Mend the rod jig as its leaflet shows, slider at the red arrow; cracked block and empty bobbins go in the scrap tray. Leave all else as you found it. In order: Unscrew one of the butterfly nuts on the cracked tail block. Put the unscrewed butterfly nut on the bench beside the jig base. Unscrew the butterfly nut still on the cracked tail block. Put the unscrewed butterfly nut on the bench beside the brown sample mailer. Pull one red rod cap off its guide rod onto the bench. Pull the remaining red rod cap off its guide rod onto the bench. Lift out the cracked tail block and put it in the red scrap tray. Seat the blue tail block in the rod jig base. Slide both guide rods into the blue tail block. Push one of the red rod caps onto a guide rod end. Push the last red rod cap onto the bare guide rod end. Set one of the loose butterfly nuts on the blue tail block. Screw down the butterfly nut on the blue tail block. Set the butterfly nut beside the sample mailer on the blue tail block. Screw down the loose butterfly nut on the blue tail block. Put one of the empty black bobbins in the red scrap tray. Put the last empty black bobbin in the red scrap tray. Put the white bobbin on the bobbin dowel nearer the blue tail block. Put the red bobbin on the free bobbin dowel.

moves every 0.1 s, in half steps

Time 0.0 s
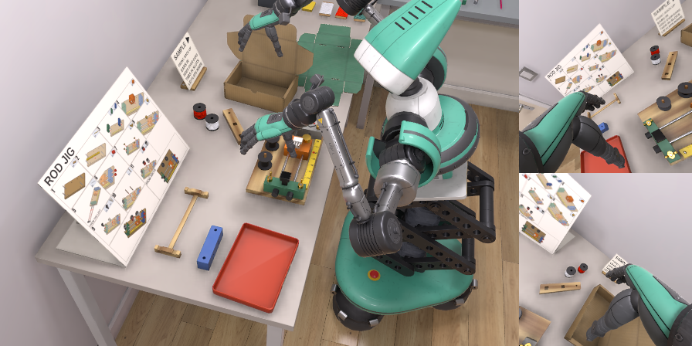C549 R506726567500600500404499527096t515488623i521606624m504606625r487607622l472604602e580712620 L511731470499600501596501473096t515512623i521394624m504394625r487393622l472396602e569741412

hold
R502496501 L502496501
R503488499e503492499 L503488499e500492500
R504478500e503482497 L503478499e504482500
R505468498501500503500e508472497 L505470498499500502500e508470497
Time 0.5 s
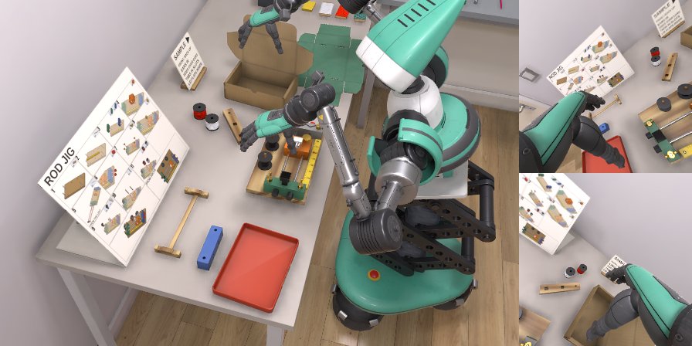C549 R506723567499600500404499527096t515488623i521606624m504606625r487607622l472604602e580710620 L511727470499600501596501473096t515512623i521394624m504394625r487393622l472396602e569739413

R505462498e509464495 L505464498e511462496
R503456499e512454492 L504458500e512452497
R502452501e515450491 L502452501502500501500e512446499
R502448501e514450489 L502446501e506448501
R500450500e512452488 L500450500e504450502
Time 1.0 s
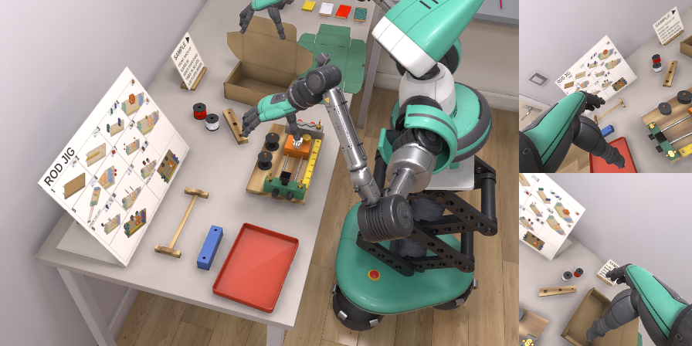C549 R507709566499600501404498527096t515488623i521606624m504606625r487607622l472604602e584698617 L512714469498600501596502472096t515512623i521394624m504394625r487393622l472396602e572727412

R500454500e513454490 L500454500e506450501
R500462500e512456492 L500460500e510454498
R500462500e512458492 L500462500e510454498
R500462500e511458494 L500462500e510456498
R500458500e510456491 L500456500e506454501
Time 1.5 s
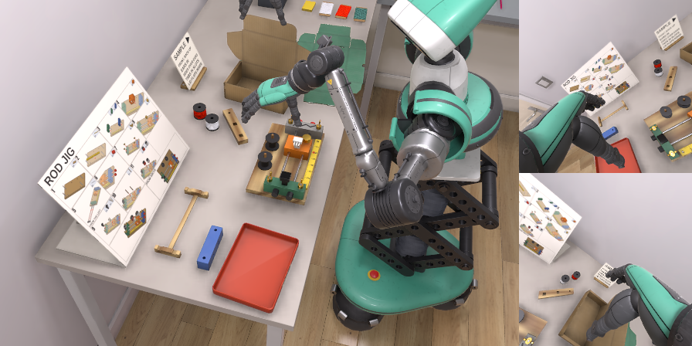C549 R507698566499600501404499527096t515488623i521606624m504606625r487607622l472604602e587686615 L512703469499600501596502472096t515512623i521394624m504394625r487393622l472396602e574714412

R500456500e512454492 L500458500e509452500
R502458501e512454492 L502458501e509452500
R502456501e510454491 L500456500e506454501
R499456502e511454490 L500454500e505452502
R498462499e510458491 L500462500e506456501
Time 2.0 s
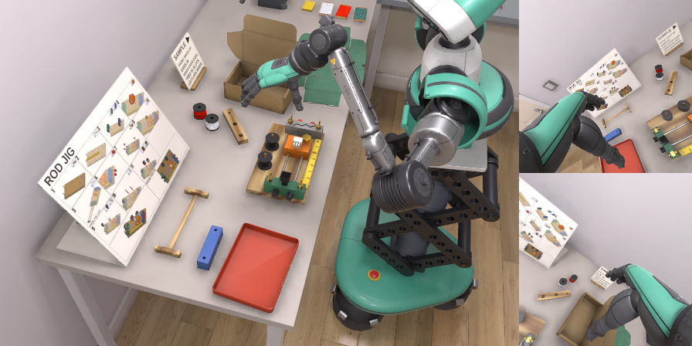C549 R507686566499600501404499527096t515488623i521606624m504606625r487607622l472604602e590673612 L512691469499600501596502472096t515512623i521394624m504394625r487393622l472396602e576701412

R498468499e508462492 L500466500e506460501
R500460500e508460492 L500460500e504460502
R499460502e508458492 L500458500e504456502
R499458502e508456491 L500458500e505454502
R500462500e508460492 L500462500e504458502
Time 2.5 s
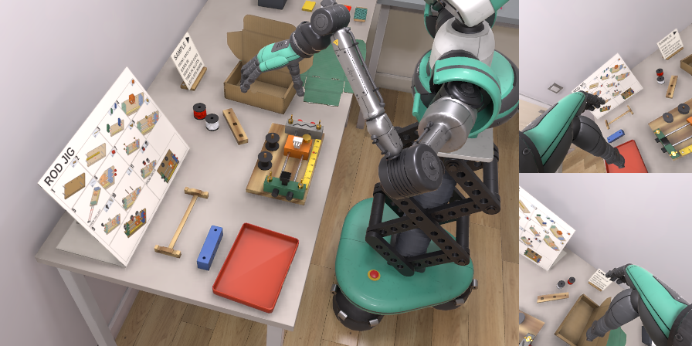C549 R507676566499600501404499527096t515488623i521606624m504606625r487607622l472604602e592662610 L512680469499600501596502472096t515512623i521394624m504394625r487393622l472396602e577689413

R500462500e506460492 L499462502e501460503
R500458500e508458492 L497460501e500458504
R500460500e506460492 L500460500e500460504
R499462502e506460492 L500460500498500499500e501462503
R499466502e505462493 L500466500e501464503
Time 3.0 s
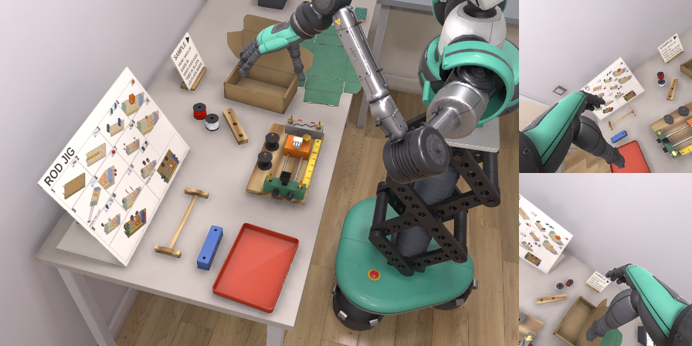C549 R507665566499600501404499527096t515488623i521606624m504606625r487607622l472604602e594651607 L511670469499600501596501472096t515512623i521394624m504394625r487393622l472396602e577678414

R500464500e503464493 L499464502e501466503
R500464500500500500500e503464493 L499464502e501466503
R500466500e503464493 L500464500e499468502
R500468500e502466495 L498468499e499470502
R500468500e502466495 L500468500e499470502
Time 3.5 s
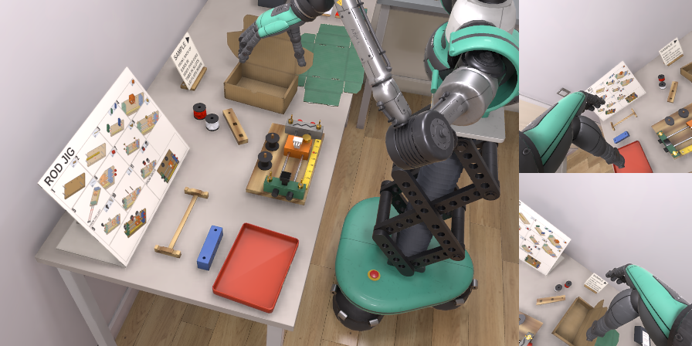C549 R506656566499600501404499527096t515488623i521606624m504606625r487607622l472604602e595642606 L511661470499600501596501472096t515512623i521394624m504394625r487393622l472396602e577669414

R497468501e502468495 L500468500e498472504
R499472502e500470496 L500470500e497474503
R500476500e500470500 L499476502e499476502
R500484500e501476503 L499484502e502482501
R500492500498500499500e499486502 L500492500
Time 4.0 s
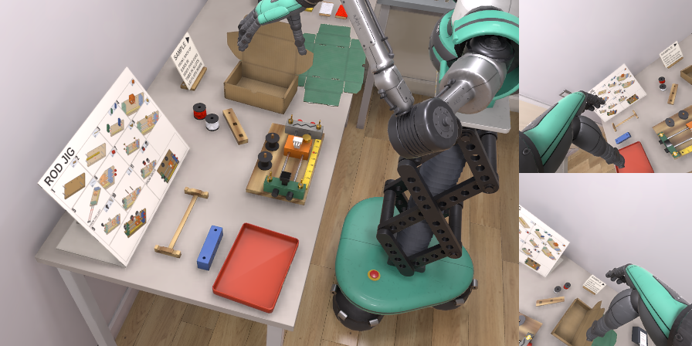C549 R506650566499600501404499527096t515488623i521606624m504606625r487607622l472604602e596634605 L511655470499600501596501472096t515512623i521394624m504394625r487393622l472396602e577663415

hold
R500498500500500500500
hold
hold
hold
R501500498498500499500
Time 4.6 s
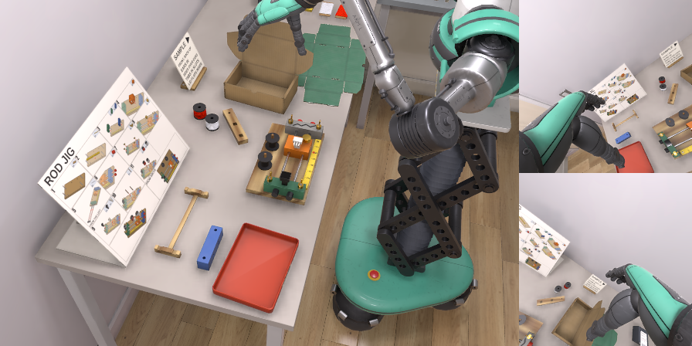C549 R506650567499600500404499527096t515488623i521606624m504606625r487607622l472604602e595633606 L511655470499600500596501472096t515512623i521394624m504394625r487393622l472396602e577662415

R498510495495500498500
R494526484486502496500
R490544474474504495500
R489560465464506493500e494528515
R489574456455510489500e492532514
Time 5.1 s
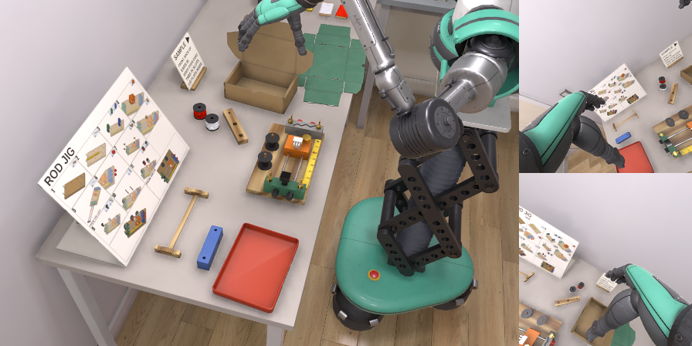C549 R504660560503598482405508529096t515488623i521606624m504606625r487607622l472604602e594638607 L511655470499600501596501472096t515512623i521394624m504394625r487393622l472396602e577662415

R491584446446514483500e489548515
R495592437435520478500e486560518
R499596432427526472500e489564521
R502598431420534463500e493574521 Le493504501
R504594432412544453500e497584523
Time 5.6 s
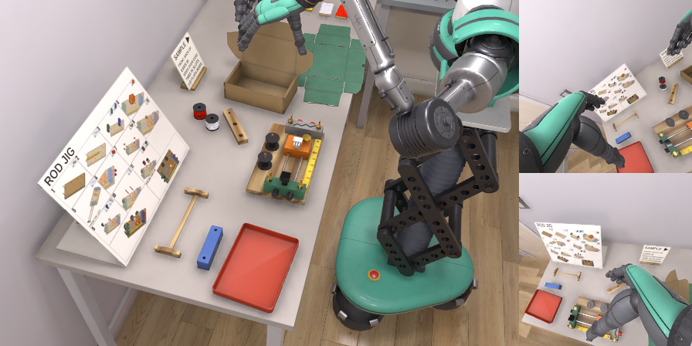C549 R503683541513567427418549530096t515488623i521606624m504606625r487607622l472604602e591654612 L511655470499600501596501472096t515512623i521394624m504394625r487393622l472396602e577663415

R502582431404554445500e503588523
R495552432398560438500e507584518
R486504437393562436500e511572514
R479466449389562434500e511566509
R468432468387562433500
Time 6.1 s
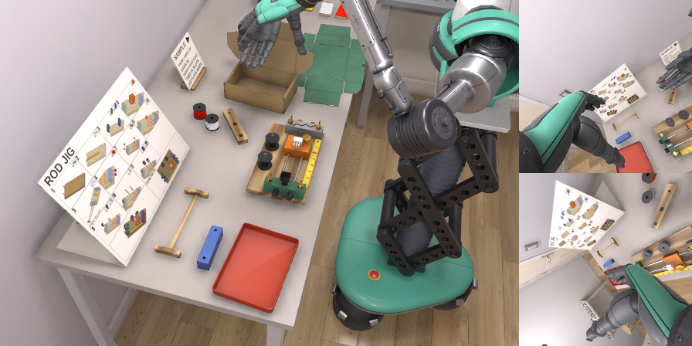C549 R500690524482487402465593494096t515488623i521606624m504606625r487607622l472604602e592675615 L511655470499600500596501472096t515512623i521394624m504394625r487393622l472396602e577663415

R461424494387558429500
R459432519385554423500
R460454541383552418500
R466484557382550416500
R474514565381546413500
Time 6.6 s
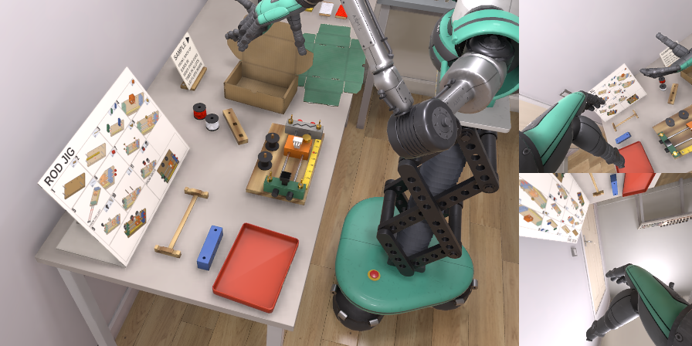C549 R486674532412457482499541409096t515488623i521606624m504606625r487607622l472604602e595687615 L511655470499600501596501472096t515512623i521394624m504394625r487393622l472396602e577663415

R486542566384546412500e517550496
R500566565391546415500e519544497
R513580565400548424500e521542498
R525588563411550430500e521540498
R535592559420552434500e521538498
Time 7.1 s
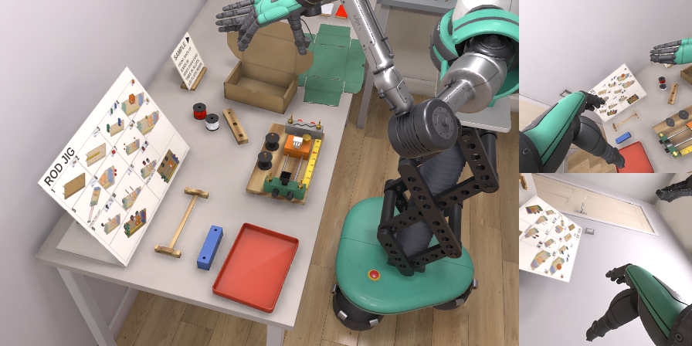C549 R487695551413539528456461419096t515488623i521606624m504606625r487607622l472604602e600699615 L511655470499600501596501472096t515512623i521394624m504394625r487393622l472396602e577663415

R544588554430554441500e520534500
R553584549438554447500e520530500
R560578544446552450500e520526500
R562568538453550453500e520522500
R564560533459548458500e516520498
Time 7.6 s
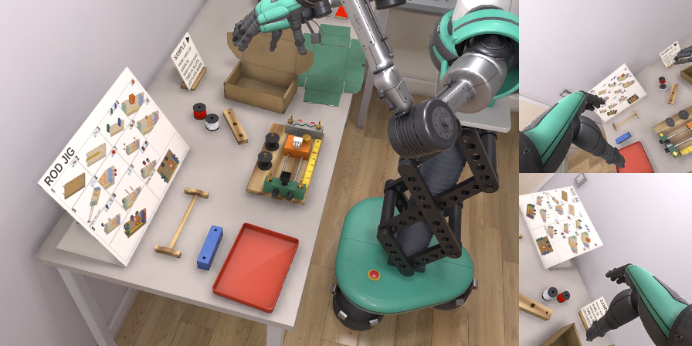C549 R503720564459589521410464477096t515488623i521606624m504606625r487607622l472604602e606707615 L511655470499600501596501472096t515512623i521394624m504394625r487393622l472396602e577663415

R563552525466546463500e516520498
R558544521473540466500e513516499 L500500500
R552534516478534471500e510514498
R545526513482530477500e509512500
R537520510488524482500
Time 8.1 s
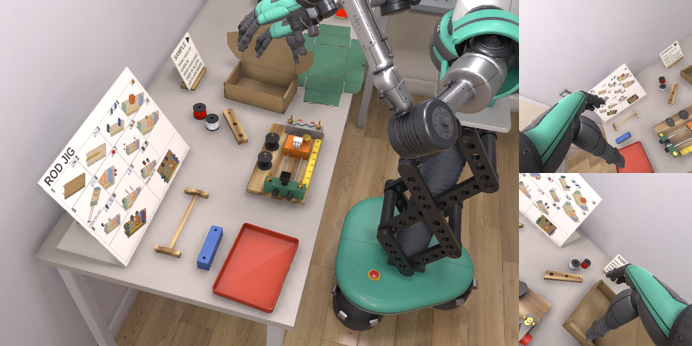C549 R519733568492600504402491518096t515488623i521606624m504606625r487607622l472604602e610712615 L511655470499600501596501472096t515512623i521394624m504394625r487393622l472396602e577663415

R528512510493518486500
R519508506496512489500
R510504502498506495500
hold
hold
R500498500500500500500
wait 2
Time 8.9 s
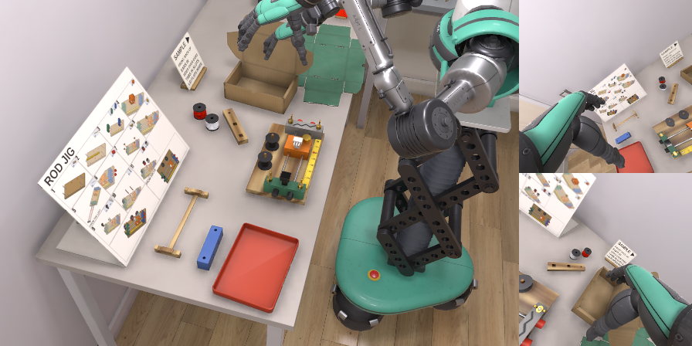C549 R524735569500600500404500528096t515488623i521606624m504606625r487607622l472604602e611713615 L511655470499600501596501472096t515512623i521394624m504394625r487393622l472396602e577663415

R500498500
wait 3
Li499500500m500504500
Li498500500m500524497r500516501l500505502
Li496500500m501550480r500543492l502529507
Li495500500m502554456r502562465l506558491
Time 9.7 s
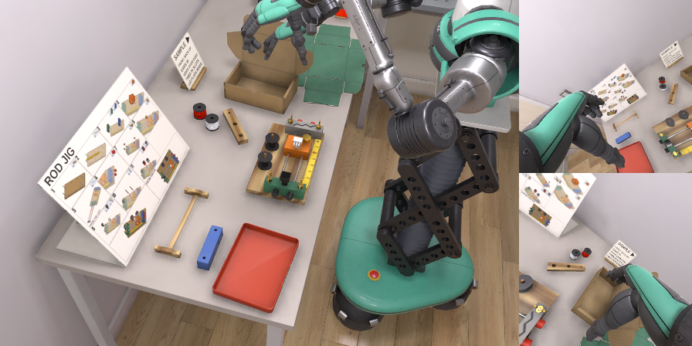C549 R524735569500600500404500528096t515488623i521606624m504606625r487607622l472604602e611713615 L511655470499600501596501472083t515512623i518395624m505434614r487426618l473415608e577663415

Lm502533457r503547448l507558463
Lm501512474l505532455
Ll501507470
Lm500501495l500499487
Lr500499496
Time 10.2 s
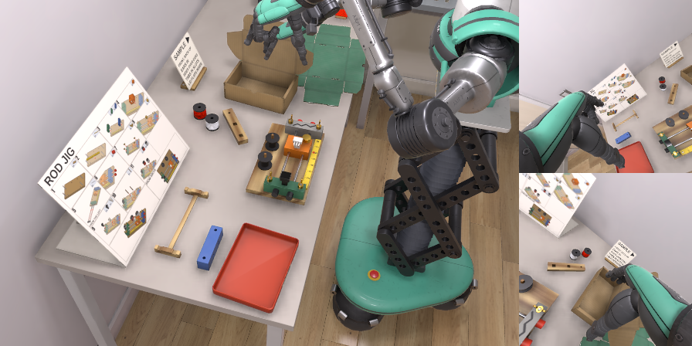C549 R524735569500600500404500528096t515488623i521606624m504606625r487607622l472604602e611713615 L511655470499600501596501472071t515512623i515396624m506456576r490460570l479461562e577663415

Lm500500497r500499496
Ri501500500m501500500r500484501l500495502 Lr500500498
Ri502500500r500456492l502471507 Lr500500499
Ri502500500m502500500r502438465l506442491
Rr503453448l507442463
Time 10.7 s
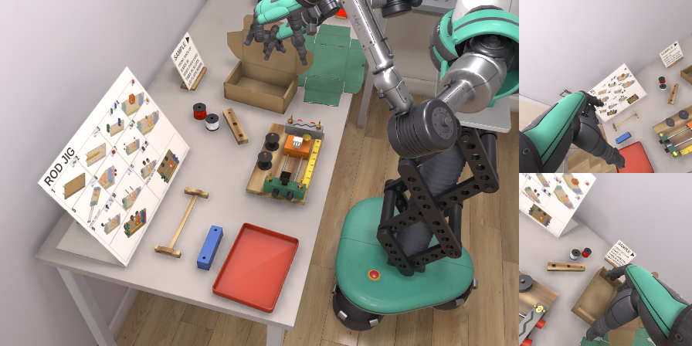C549 R524735569500600500404500528096t515488623i523606624m506606625r489549600l475557603e611713615 L511655470499600501596501472071t515512623i515396624m506456574r490460566l479461560e577663415

Rr502479458l505468455
Rr501497481l501493470
Rl500501487
Rr500500498
Rr500501496 B499503500
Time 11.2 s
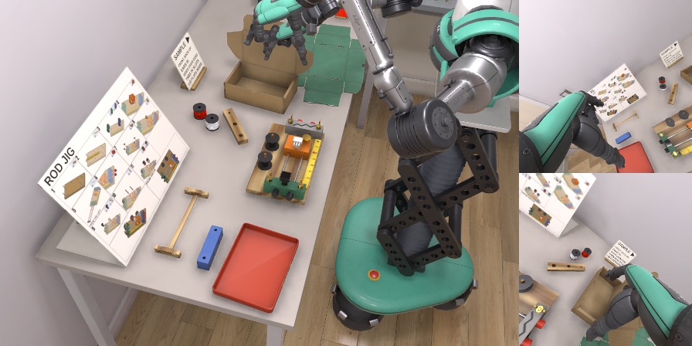C549 R524735569500600500404500528096t515488623i523606624m506606625r490539569l479539561e611713615 L511655470499600500596501472071t515512623i515396624m506456574r490460566l479461560e577663415

Rr500500498 B496510500
Rr500500498 B492518501
Rr500500499 B489526501
B487532501
B485536501
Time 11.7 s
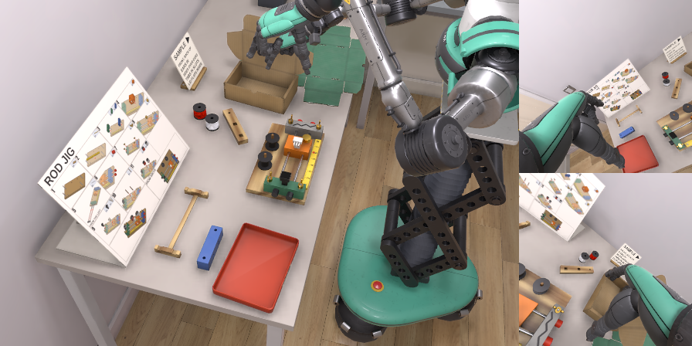C549 R526735556500600500404500527096t515488623i523606624m506606625r490540566l479539560e612713603 L513655456499600500596501473071t515512623i515396624m506456574r490460566l479461560e578663404

B483539501
B483540501
B484539501
B485537501
B486533501
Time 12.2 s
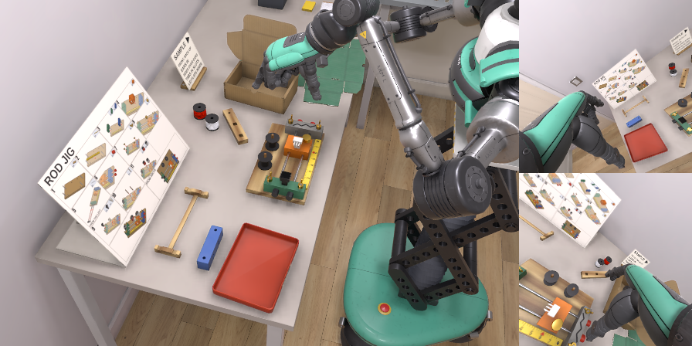C549 R528735532500600500404500527096t515488623i523606624m506606625r490540566l479539560e614713581 L515655432499600501596501473071t515512623i515396624m506456574r490460566l479461560e581663381

B488527501
B492520501
B495513501
hold
hold
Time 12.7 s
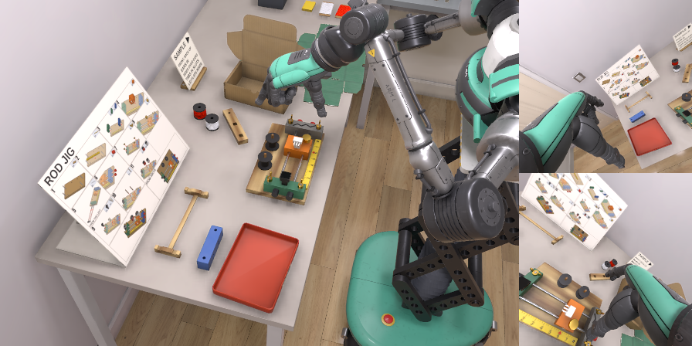C549 R529735523500600500404500527096t515488623i523606624m506606625r490540566l479539560e615713570 L517655423499600501596501473071t515512623i515396624m506456574r490460566l479461560e583663370

hold
hold
hold
hold
hold
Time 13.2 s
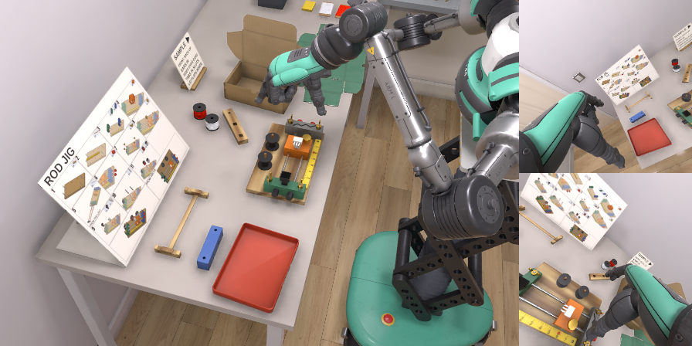C549 R529735524500600500404500527096t515488623i523606624m506606625r490540566l479539560e615713570 L517655424499600501596501473071t515512623i515396624m506456574r490460566l479461560e583663370

hold
hold
R511512509t500503501i500494501m500497500 L503516512500506500500t500497501i500503501
R524526515t500509501i500488501m500491500 L507534523500514500500t500495501i500505501
R538544523t500512501i501486501m500488500 L513554534500522500500t500496501i500505501
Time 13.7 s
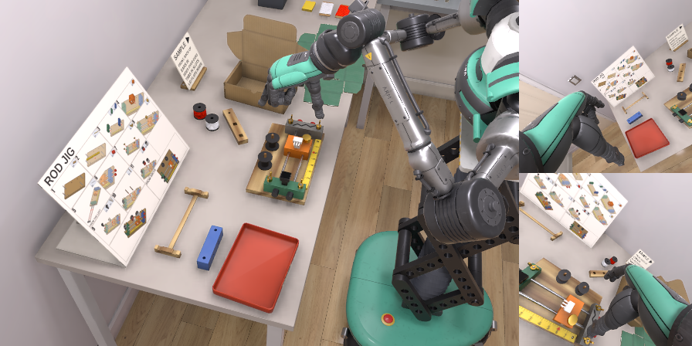C549 R532739526500600500404500527089t515494624i523596626m506600625r490540566l479539560e618714572 L517660427499600500594501467065t515508624i515402626m506456574r490460566l479461560e584664369

R549556532t500511500i501488500m500488500 L517570545500528500500t500495501i500503500
R556564537t500511500i500489500m500488500 L519580552500532500500t500494500i500499499
R557566538t500513500i500489500m500488500 L518582554500532500500i500497498
R556564537t500514500i500488500m500488500 L518582554501532498500t500496500
R551558533t500512500i500488500m500488500 L518582554501534498500t500495500
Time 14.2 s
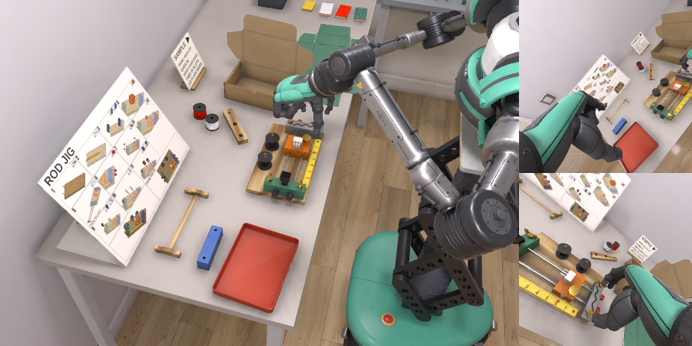C549 R547756536500600500404500527051t515513624i524577626m506581625r490540566l479539560e636718581 L522682441500600500580500440055t515501624i515407627m506456574r490460566l479461560e589669366

R537546525t500510500i500489500m500488500 L518582554502534501500t500495500i500495498
R525532518t500509500i500494500m500490500 L518582554502532501500t500495500i500491498
R513514510t500502500i500497500m500495500 L517582551500532500500t500495500
Rt500503500m500497500 L517582551500532500500t500495500
R500500500i500498500 L518582554502534501500t500496500e485522513
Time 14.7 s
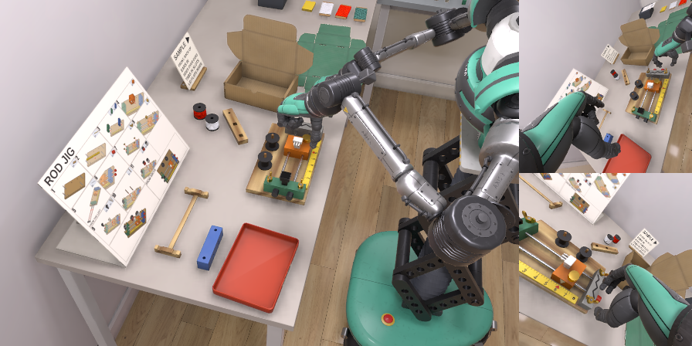C549 R551761539500600500404500527032t515522624i524569626m506569625r490540566l479539560e644718585 L527704456499600500558500419051t515493624i515399625m506456574r490460566l479461560e587675367

Rt500510498i499495499m500495499r500501498l500501498 L518582554503534499500t500496500e481524518
Rt500502500i500499500m500499500r500501500l500500499 L516582553501532498500t500496500
Ri500502500m500501500 L518582554500532500500
Rr500500501l500500501 L518582554500532500500t500496500
L518580554500532500500
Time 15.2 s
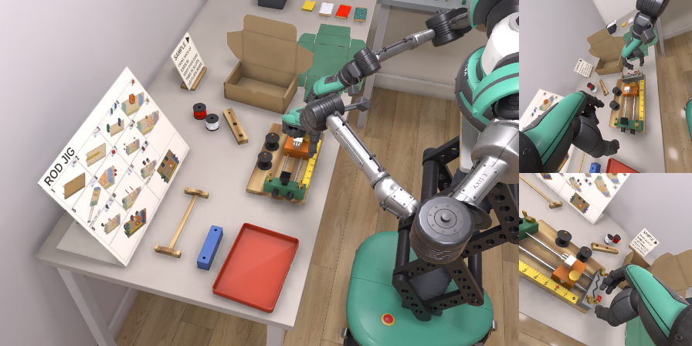C549 R552762539500600500404500527029t515525624i524569625m506569625r490541566l478539559e644718584 L532727471500600500531500405046t516488624i515399625m506456574r490460566l479461560e581684374

L516580553502532501500t500497500
L519582552502532501500
L519582552500532500500t500498500
L516580553499532502500
L518582554500532500500t500498500e479536554
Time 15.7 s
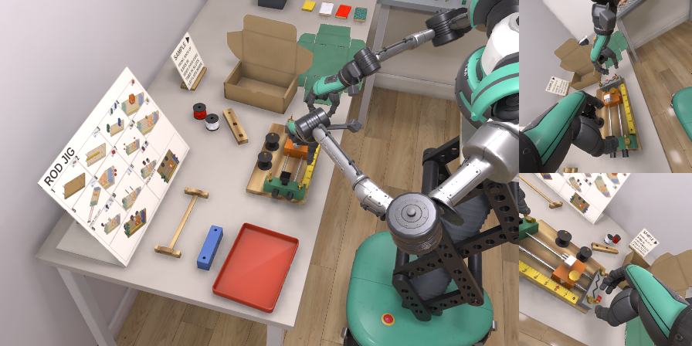C549 R551762539500600500404500527029t515525624i524569625m506569625r490541566l478539560e644718584 L536747484500600500503500400043t516485625i515399625m506456574r490460566l479461560e575696386

L518582554502532501500
L517578551502532501500
L517574547500530500500i500503501
L513556536500522500500t501485497i500518503m500500498r500500498l500499498
L508536526501514503500t499499500i499503500m501500500r500500499l500500499
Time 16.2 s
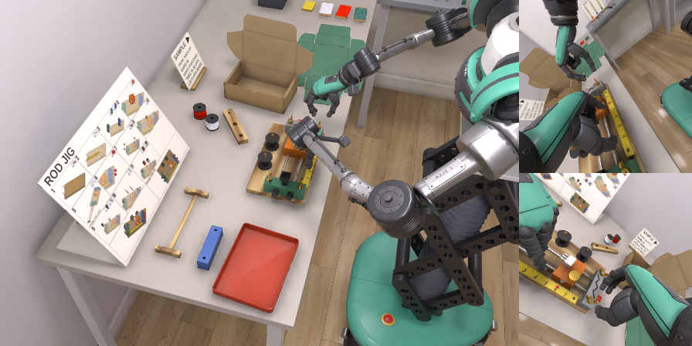C549 R551762539500600500404500527029t515525624i524569625m506569625r490541566l478539560e644718584 L540767497501600500476500403036t516481624i515405627m506456574r490460566l479461560e572705402

L504518511501508503500t499500500i499499498m500500501
Lt499501501i500495498m500500501r500500501l500500501
Lt500499500i500501499
L500498500i500505500
Lt500498500i500505500
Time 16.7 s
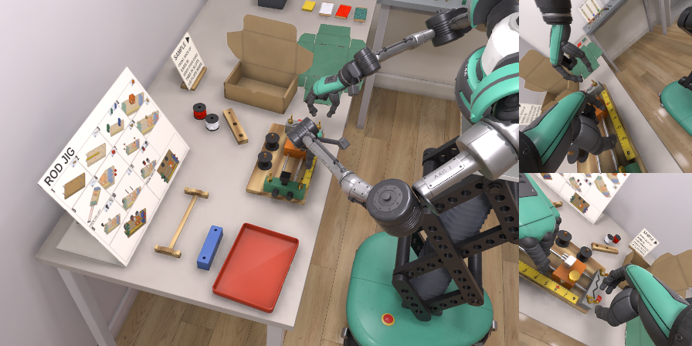C549 R551762539500600500404500527029t515525624i524569625m506569625r490541566l478539560e644718584 L541769498500600500472500404032t515479624i515408625m506456574r490460566l479461560e572706404

Lt500499500i500505500
Li500505500
Lt500499500i500505500
Li500505500
Lt500498500i500505500
Li500505500
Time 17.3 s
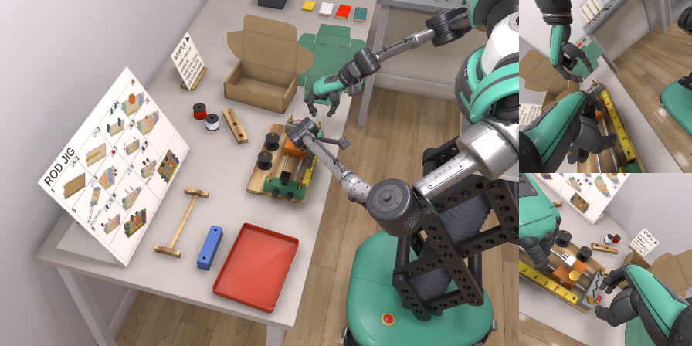C549 R551762539500600500404500527029t515525624i524569625m506569625r490541566l478539560e644718584 L541769498500600500473500404025t515477624i515417625m506456574r490460566l479461560e572706404

Lt500498500i500505500
Lt500498500i500505500
Lt500498500i500505500
Lt500497500i500505500
Lt500497500i500505500
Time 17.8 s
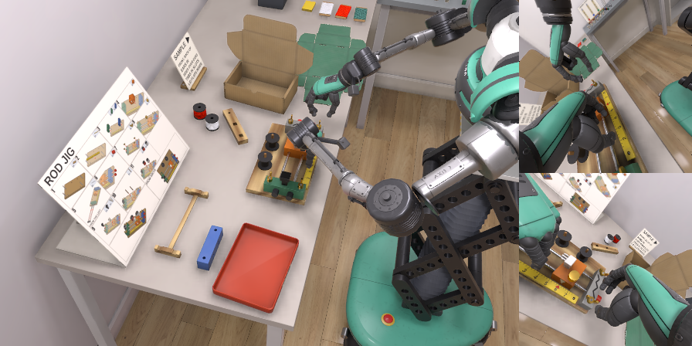C549 R551762539500600500404500527029t515525624i524569625m506569625r490541566l478539560e644718584 L541769498500600500473500404019t515474624i515425625m506456574r490460566l479461560e572706404

Lt500497500i500505500
Lt500497500i500505500
Lt500497500i500505500
Lt500497500i500505500
Lt500497500i500505500
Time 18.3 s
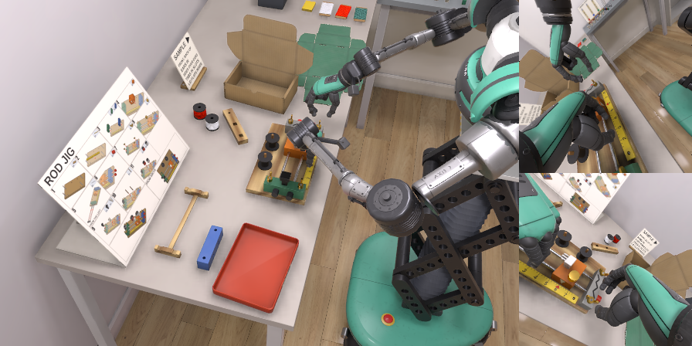C549 R551762539500600500404500527029t515525624i524569625m506569625r490541566l478539560e644718584 L541769498500600500473500404010t515469624i515432626m506456574r490460566l479461560e572706404

Lt500497500i500505500
Lt500497500i500505500
Lt499496500i500506500
Li500506500
Lt500496500i501506500
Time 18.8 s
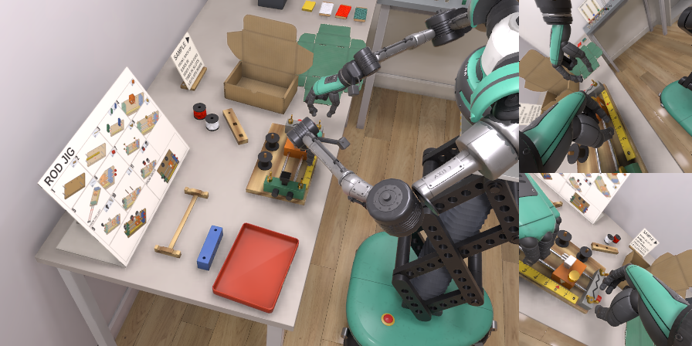C549 R551762539500600500404500527029t515525624i524569625m506569625r490541566l478539560e644718584 L541769498500600500473500404001t515464624i516440626m506456574r490460566l479461560e572706404

Lt500496500i501506500
Lt500496500i501506500
R500500500 L500502500t500496500i501506499
R497512497 L498514499t500496500
R496526494500502500500e494504493 L498528499t502486495i503516494m500500498r500500498l500500499
